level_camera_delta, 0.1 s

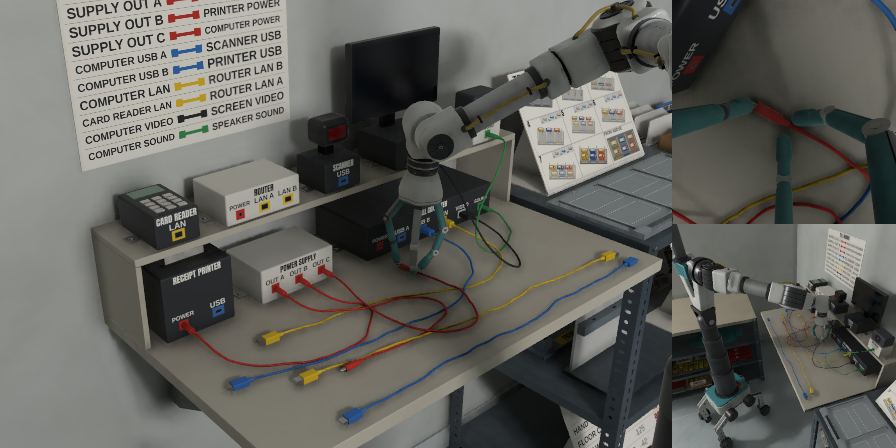R 148 751 1416, -4 100 4, 76 6 -64, 34, tips 0 -40 200, 13 8 199, -13 8 200. Base. Camera 1621, 0 42 91, 100 1 0

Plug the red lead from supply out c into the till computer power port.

R500506499500500500501t500500500i500500500m500500500 B500500500
